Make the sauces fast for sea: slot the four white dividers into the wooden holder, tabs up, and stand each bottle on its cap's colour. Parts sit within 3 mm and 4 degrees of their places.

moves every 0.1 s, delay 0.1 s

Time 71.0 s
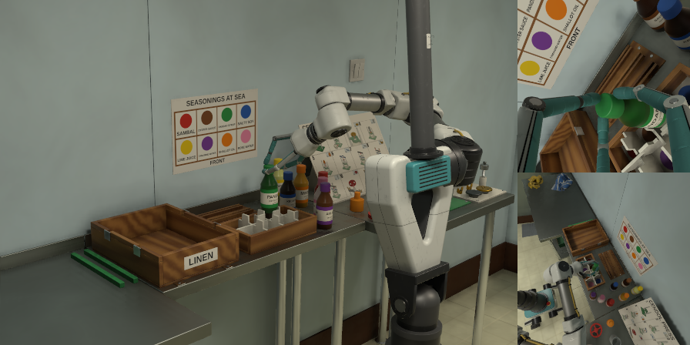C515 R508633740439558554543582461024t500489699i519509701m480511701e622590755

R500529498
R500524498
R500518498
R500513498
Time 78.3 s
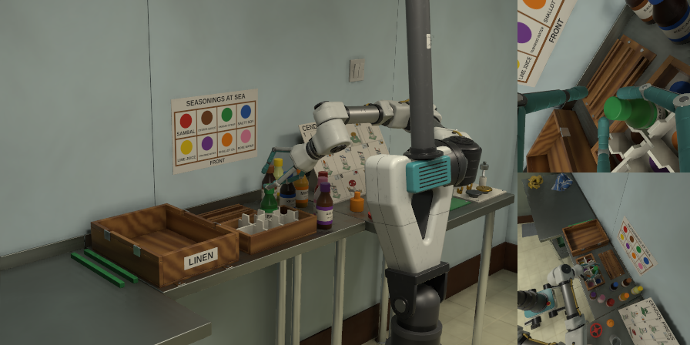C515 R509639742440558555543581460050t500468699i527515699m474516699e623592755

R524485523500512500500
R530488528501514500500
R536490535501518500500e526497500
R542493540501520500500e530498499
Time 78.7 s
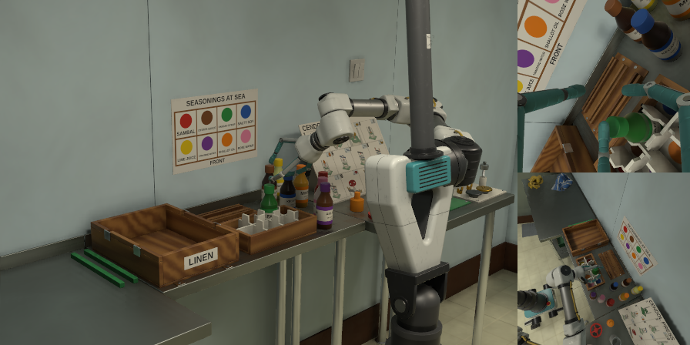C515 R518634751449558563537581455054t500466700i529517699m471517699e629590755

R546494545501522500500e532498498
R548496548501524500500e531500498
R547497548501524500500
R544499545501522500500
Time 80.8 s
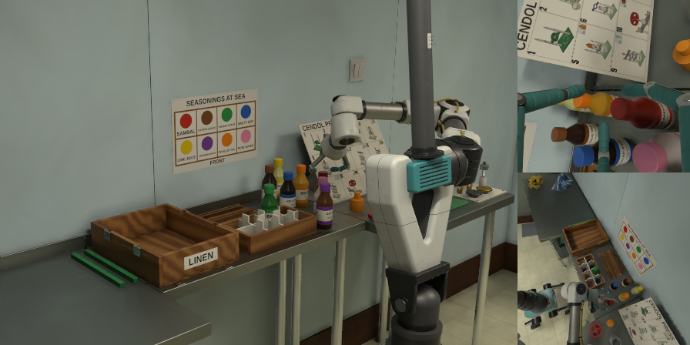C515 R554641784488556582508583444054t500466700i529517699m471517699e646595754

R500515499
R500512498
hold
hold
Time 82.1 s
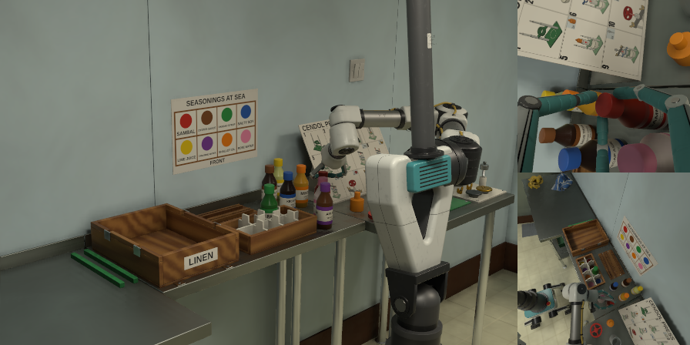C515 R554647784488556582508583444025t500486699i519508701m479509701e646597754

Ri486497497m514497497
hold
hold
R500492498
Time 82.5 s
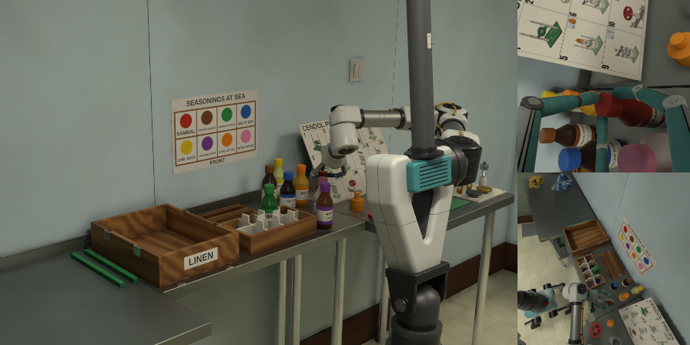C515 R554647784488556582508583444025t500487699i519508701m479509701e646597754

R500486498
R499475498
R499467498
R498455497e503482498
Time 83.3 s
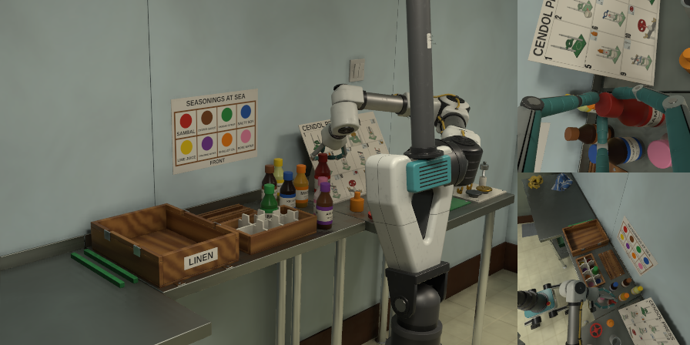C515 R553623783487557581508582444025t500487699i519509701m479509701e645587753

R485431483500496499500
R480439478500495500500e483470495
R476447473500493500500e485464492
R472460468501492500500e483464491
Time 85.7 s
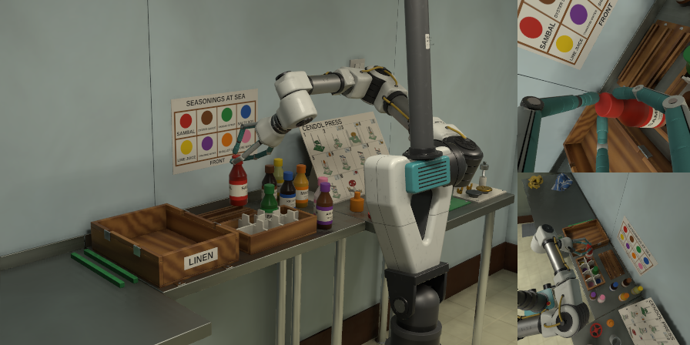C515 R485620719444557560539582458025t500487699i519509701m479509701e585569740

hold
hold
hold
hold
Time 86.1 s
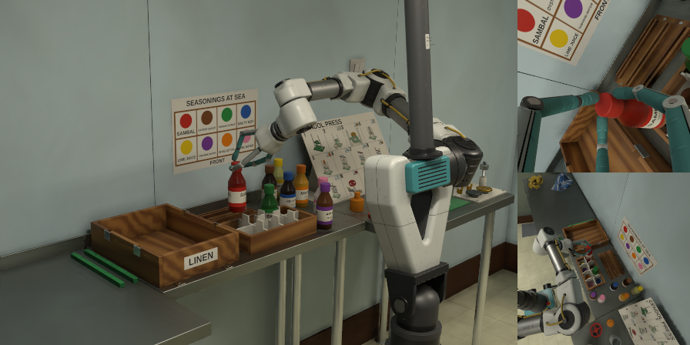C515 R485622719443557559540582459025t500487699i519509701m479510701e585570741

R500503499
R500508499
R500516499500500501500
R500522499
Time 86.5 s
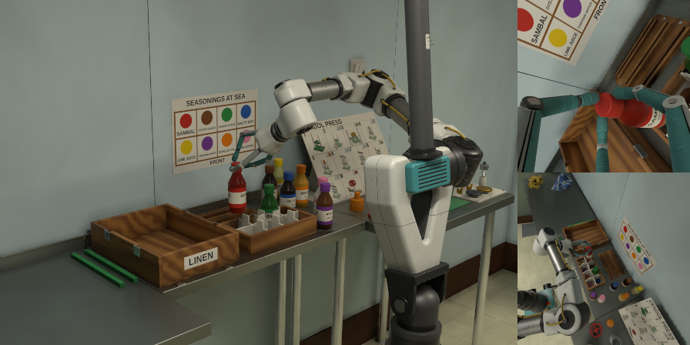C515 R485624719443557559539582458025t500487699i519509701m479510701e585572741

R500529498
R500533498
R500535498
R500533498e494515501
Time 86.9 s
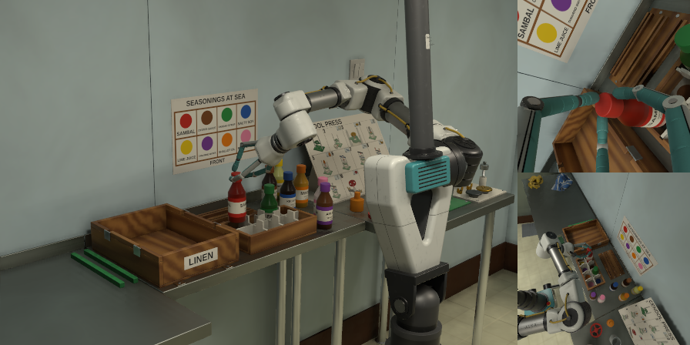C515 R484633719443557559539582458025t500487699i519509701m479510701e583577742

R501528498e495515501
R501524498e496511500
R501518498e498512502
R500513499
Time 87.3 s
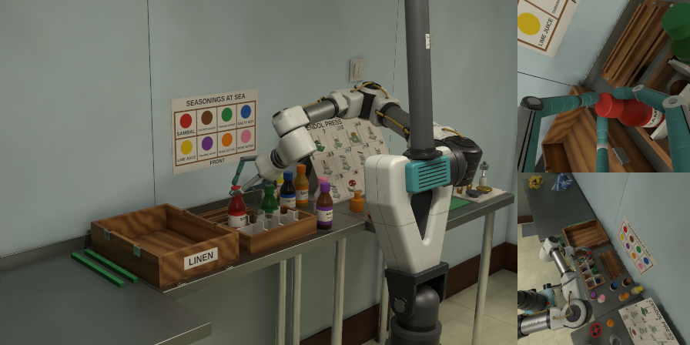C515 R485642719443557559539582459025t500487699i519509701m479510701e581581742

hold
R500503498
hold
hold
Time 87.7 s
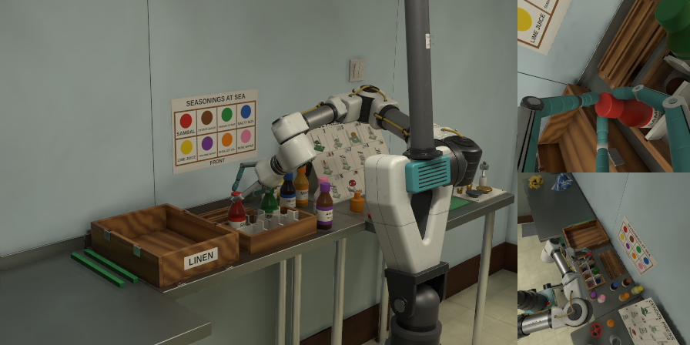C515 R484645719443557559539582458025t500487699i519509701m479510701e581582742

hold
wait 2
R500498499t500488500i512507500m487507500
hold
Rt500488500m487507500
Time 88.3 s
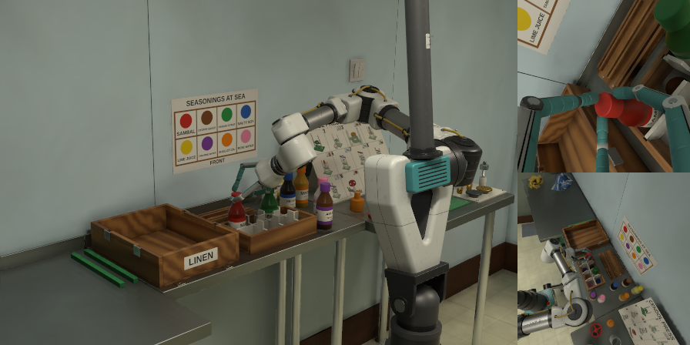C515 R485645719443557559539582458043t500477699i526513701m472514701e581582743

R500500499t500487500i509506499m493505499
Ri503503499m500502499
Ri500502499m502501499
Ri498500499m503500499
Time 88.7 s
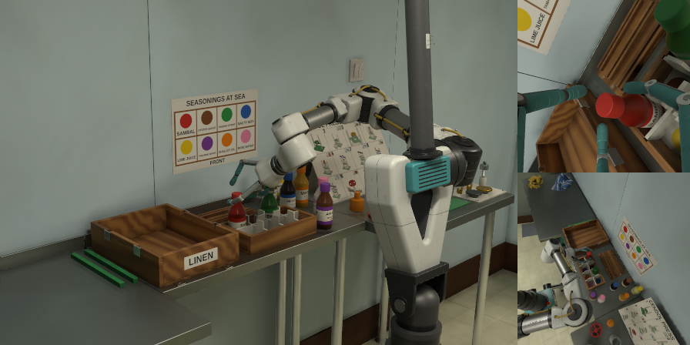C515 R485645719443557559539582458060t500464699i532518700m467518700e581582743

hold
hold
R500493498t500502499i497498499m503498499
R500487498t500511498i486492497m514492497
R500480500t500503500i496498500m504498500
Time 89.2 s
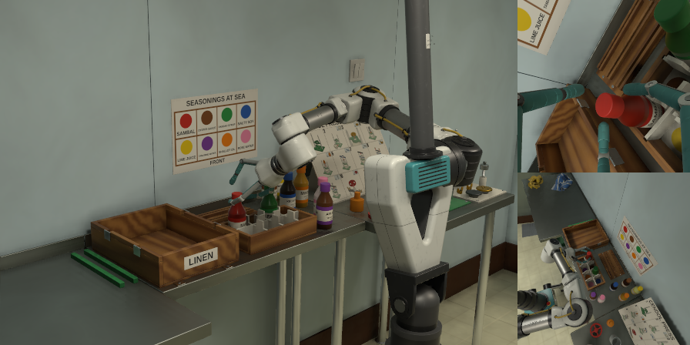C515 R485643719443557559539582458042t500471698i523513698m477513698e581582743

R501477504501501500500t500512498i486492497m514492497
R504478514t500495502i507504502m493504502
R507481524501502500500t500495501
R510484536500503500500e533496515
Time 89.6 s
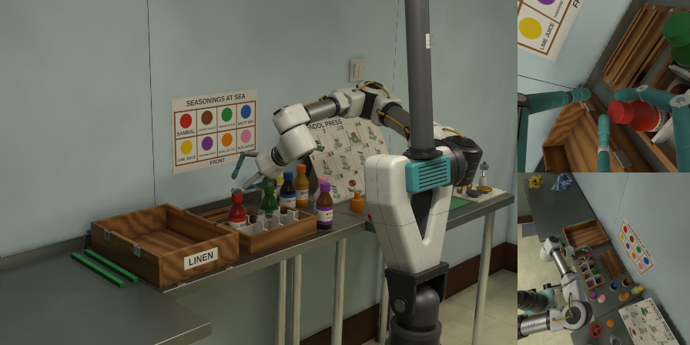C515 R486637724444557560538582459050t500468700i527516700m473516700e585579744

R512487546500503500500e539498516
R514490555501504500500e544501518
R516492561501504500500e547503517
R518494565501505500500e550506518
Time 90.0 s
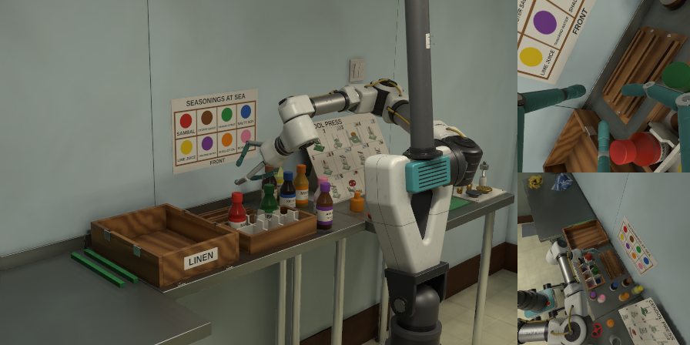C515 R491634741446556563537583457054t500467699i529516700m471517700e598578749

R518495567501505501500e550508516
R518496567501505501500e547509513
R518496567501505501500e543510510
R518497567501505500500e541511509
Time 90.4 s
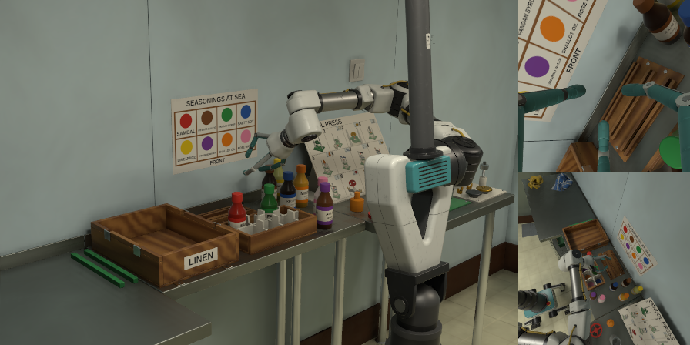C515 R497633760449556566534583456054t500467699i529516700m471517700e612581752

R518499567501505500500e538510507
R518499567501505500500
R518500565501505500500
R517500561501504500500
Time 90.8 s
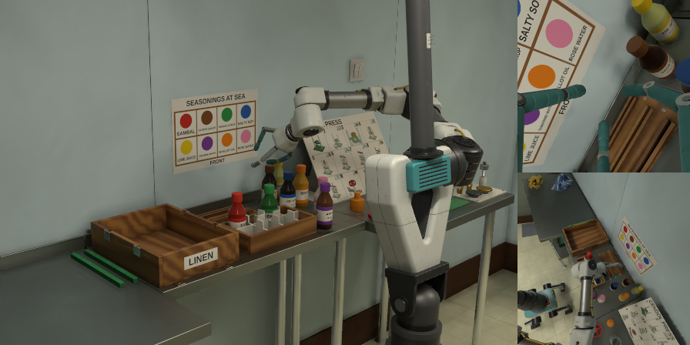C515 R503633782453555569532583455054t500467699i529516700m471517700e623583754

R515502556501504500500
R513503548501503501500
R511503539501503501500e512506501
R508505528
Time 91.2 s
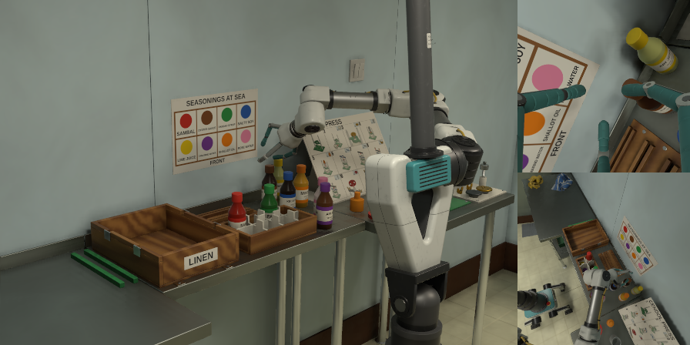C515 R508634800455555571529584454054t500467699i529516700m471517700e629587755

R505505518
R503504510
hold
hold
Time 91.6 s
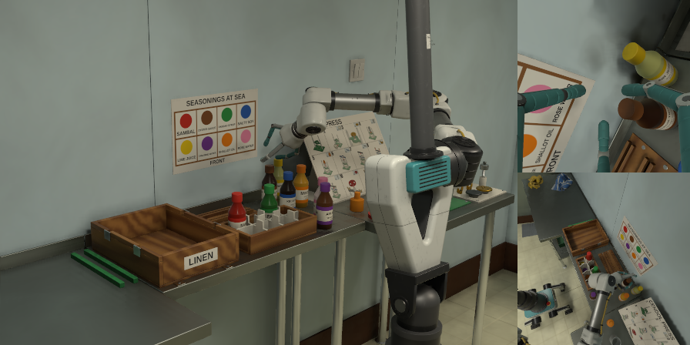C515 R510636804456554571529584454054t500467699i529516700m471517700e631587755

hold
hold
R499502499500501500500
R499506499
R499513499
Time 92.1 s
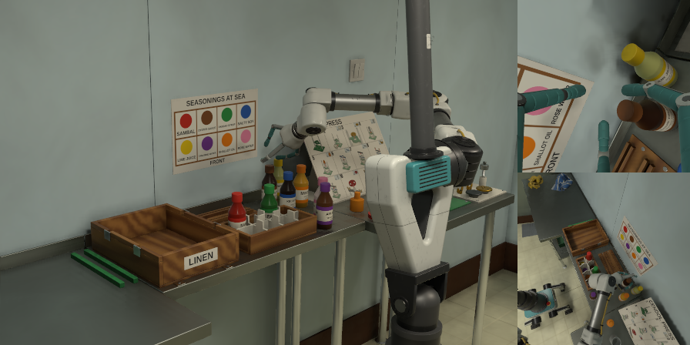C515 R509637804456554572529584454054t500467699i529516700m471517700e630588755

R500518499
R500520498
R500519498
R500516498
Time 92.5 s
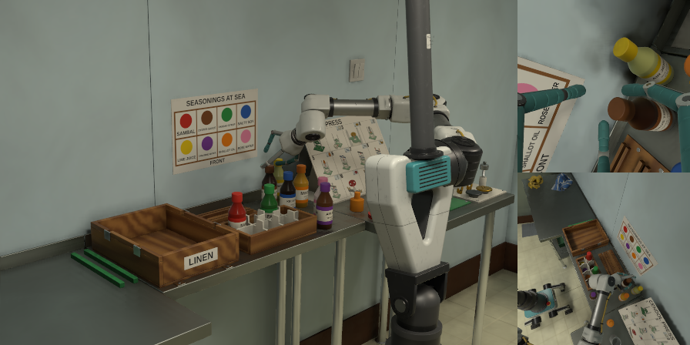C515 R510643805456554572529584454054t500467699i529516700m471517700e630590755

R500513498
hold
hold
hold
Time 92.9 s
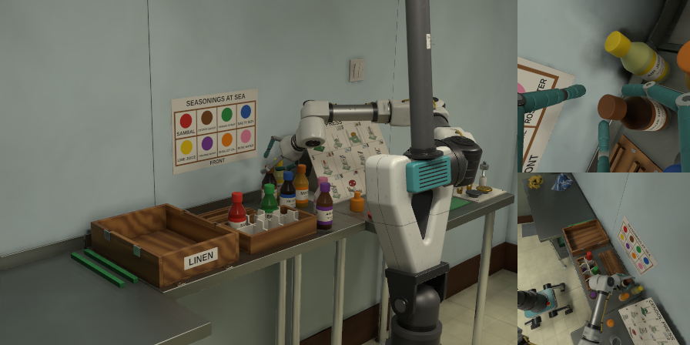C515 R510646804456554572529584454054t500467699i529516700m471517700e630592755

hold
Rt500513500i488493500m512493500
Rt500511501i487492499m513492499
Rt500511501i486492499m514492499
Rt500510500i486492498m515492498
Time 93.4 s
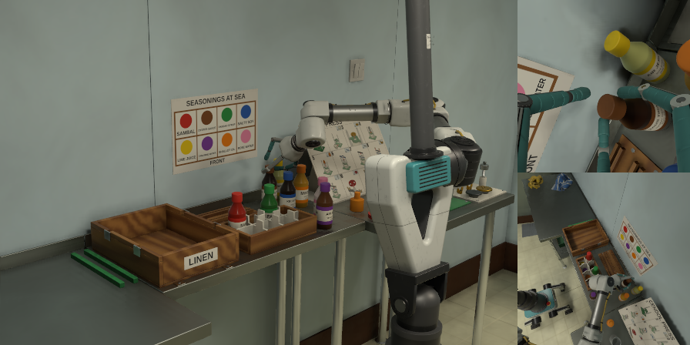C515 R510647804456554572529584454032t500478700i520510700m480511700e629592756

Ri484493496m516493496
Rt500506499i485495496m515494496
Rm514496496
Ri485497496
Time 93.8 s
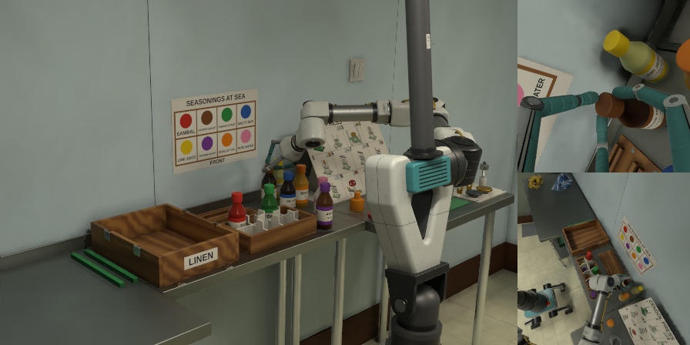C515 R510647804456554572529584454024t500487699i520508701m480508701e629592756

hold
hold
hold
hold
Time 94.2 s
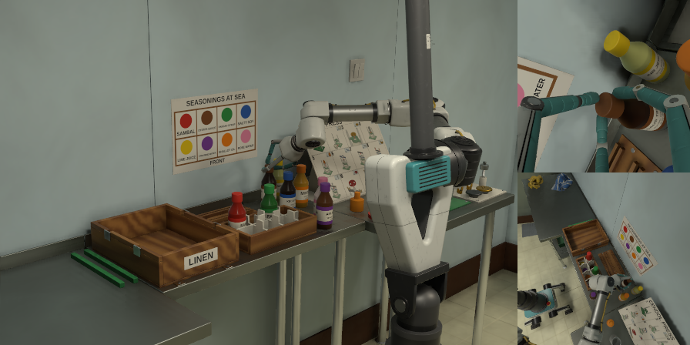C515 R510647804456554572529584454024t500487699i520509701m480508701e629592756

hold
R501497498
hold
hold
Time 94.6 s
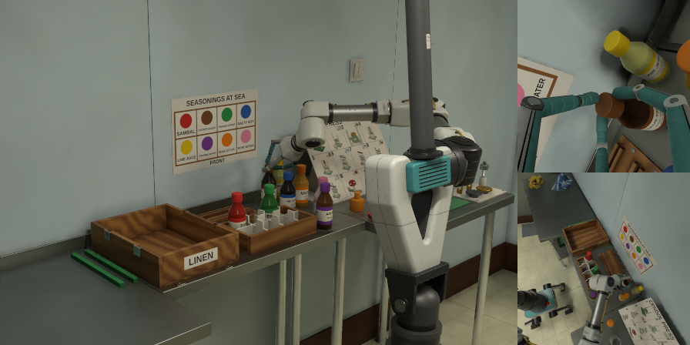C515 R510646804456554572529584454024t500487699i520509701m480508701e630592756

R500498498
hold
hold
R500493498
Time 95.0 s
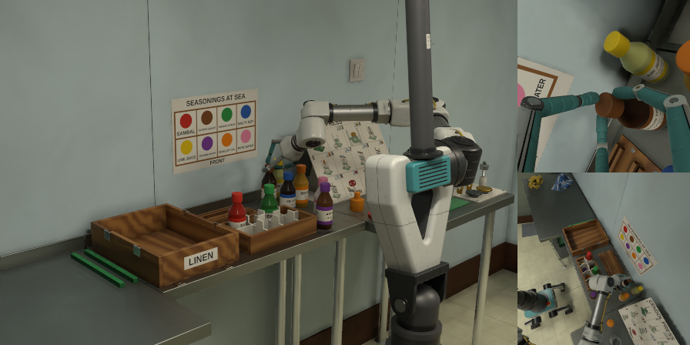C515 R510646804456554572529584454024t500487699i520509701m480508701e630592756

R500486498
R500476498
R500467497e504487498
R500456495e504482497
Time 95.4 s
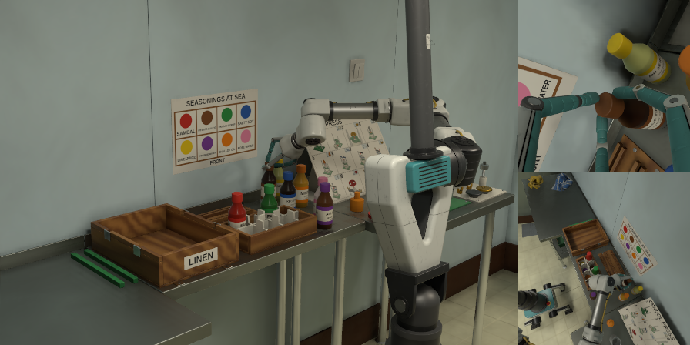C515 R510643804456554572529584454024t500487699i520509701m480508701e630590755

R499447492500499500500e504478496
R498439486e501476495
R497436479500498500500e500474494
R496436469500498500500
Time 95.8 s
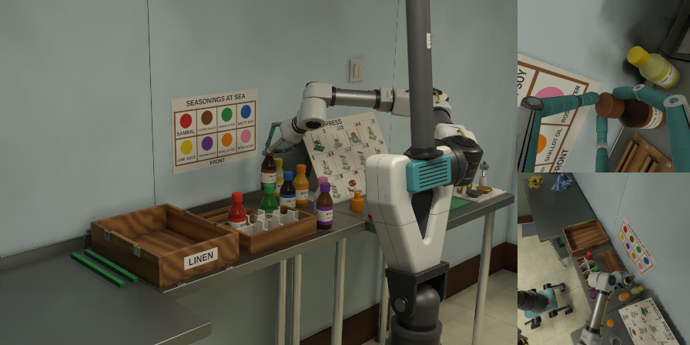C515 R509627802456554571529584454024t500487699i520509701m480508701e630582754

R494440460500497500500
R493447451500496500500
R492455443500496500500
R492464437500495500500
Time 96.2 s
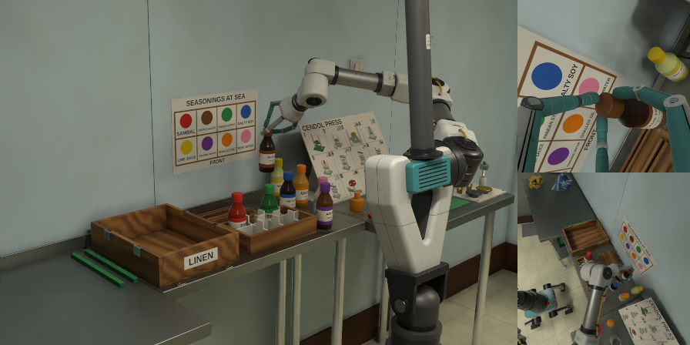C515 R507609790453554570530584455024t500487699i520509701m480508701e628574751

R491473433500495500500e487478492
R490481430500495500500
R490486429500495500500
R490491428500494499500
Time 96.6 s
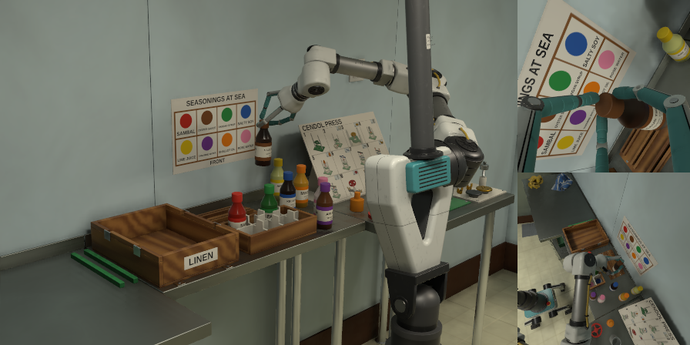C515 R503600767449554567533584457024t500487699i520509701m480508701e623567749

R490495429500494499500
R491500432500494500500
R492505436499495500500e474489491
R492513445499496500500e476493493
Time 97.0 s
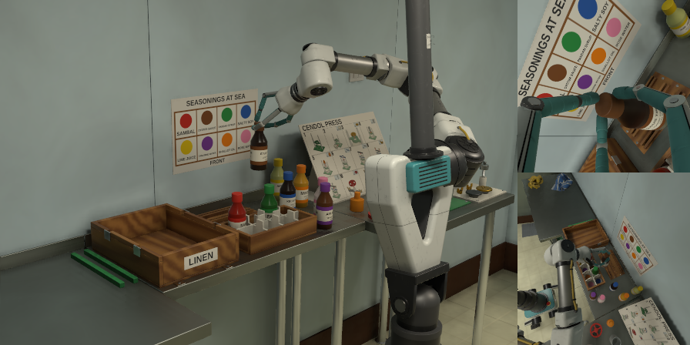C515 R499600745445555563536584459024t500487699i519509701m480508701e614563746

R494521453500497500500e477496494
R495531463500497500500e480504498
R496538472
R498539481
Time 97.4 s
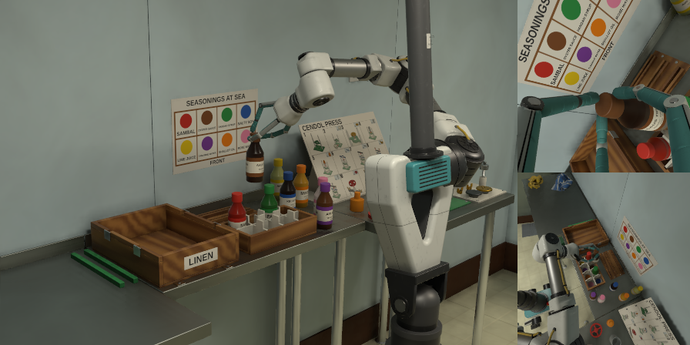C515 R497609732443555561537584460024t500487699i519509701m480508701e606562744

R499537488
R500530493500499500500
R500523495
R500513497
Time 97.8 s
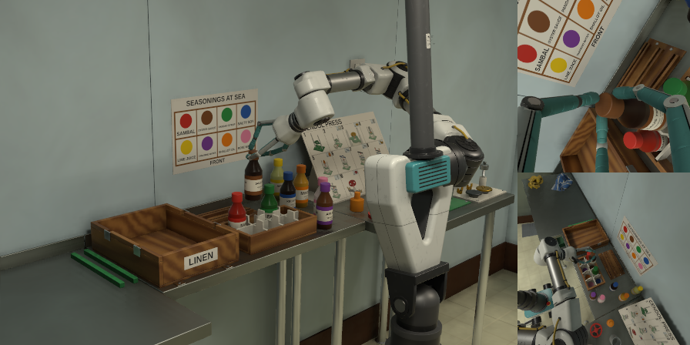C515 R496619730443555561537584460024t500487699i519509701m480508701e602566745

hold
hold
hold
hold
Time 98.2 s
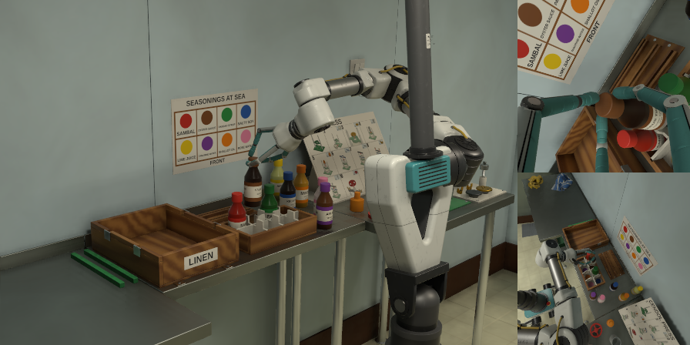C515 R496621730442555561537584460024t500487699i519509701m480508701e602567746

hold
hold
R500499498
hold
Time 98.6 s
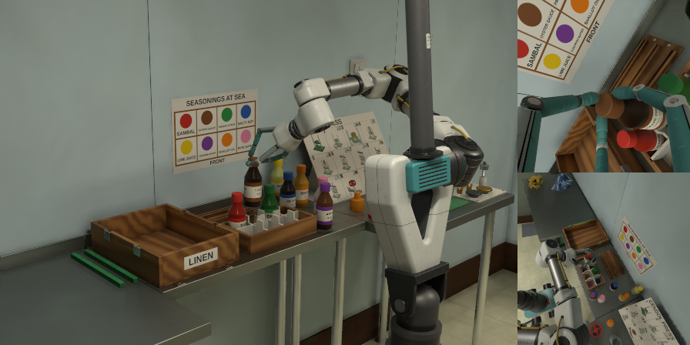C515 R496621730442555561538584460024t500487699i519509701m480508701e602567746

hold
R501503499
R502508499
R502516499e501506503
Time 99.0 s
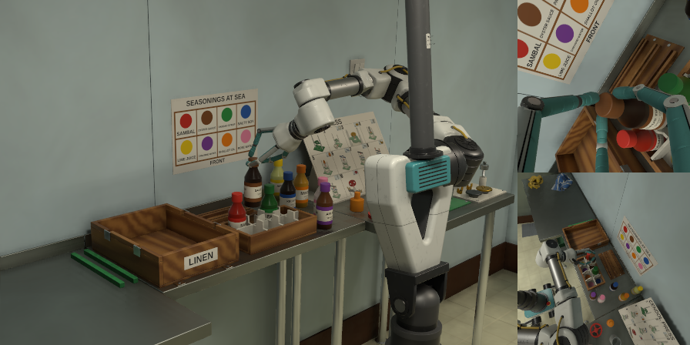C515 R496622730442555561538584460024t500487699i519509701m480508701e602568746

R502522499
R501529498
R501534498
R500536498
